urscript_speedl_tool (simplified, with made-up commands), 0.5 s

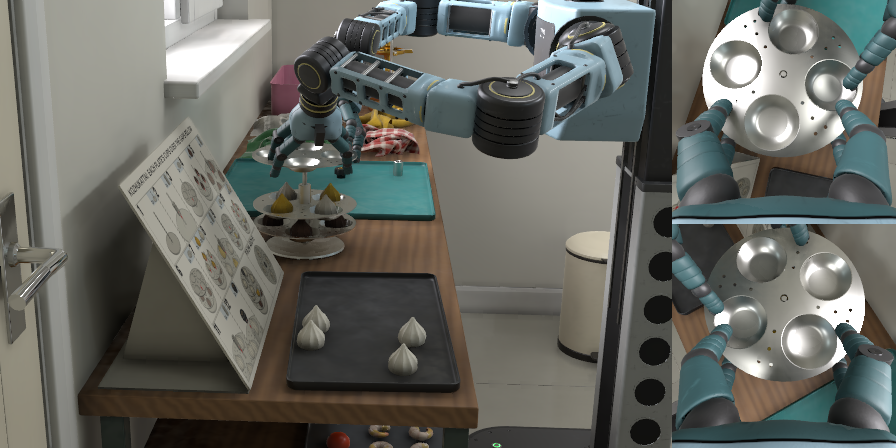R -21 390 1704, -29 82 -49, -86 0 51, 107, tips 18 -62 131, 19 62 131, -19 62 131, -19 -62 131. L -39 390 1598, -10 82 57, 98 -1 18, 108, tips 18 62 132, 19 -62 131, -19 -62 131, -19 62 131. Base. Camera 564, 0 30 95, 100 -1 0

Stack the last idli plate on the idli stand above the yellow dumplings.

right: speedl(in_tool([-0.002, 0.000, 0.004, 0.00, 0.00, 0.00]), a=5)
right: rq_move(10)
right: set_thumb([0.000, 0.000, 0.000])
right: set_index([0.000, 0.003, 0.001])
right: set_middle([0.000, 0.003, 0.000])
right: set_ring([0.000, 0.000, 0.000])
left: speedl(in_tool([-0.003, 0.001, 0.002, 0.00, 0.00, 0.00]), a=5)
left: rq_move(11)
left: set_thumb([0.001, 0.001, -0.003])
left: set_index([0.000, 0.000, 0.000])
left: set_middle([0.000, 0.001, -0.003])
left: set_ring([0.000, 0.000, 0.000])
set_base([0.000, 0.000, 0.000])
